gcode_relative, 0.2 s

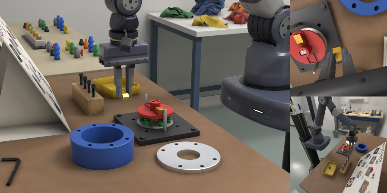R 525 -21 964, 0 0 -100, 99 -13 0, 15. Base. Camera 1043 947 1329, -48 -81 -33, -86 51 0

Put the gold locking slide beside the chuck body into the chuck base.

G91 G1 X-40.1 Y-2.9 Z0.2 A0.0 B0.0 C0.0 S0.0
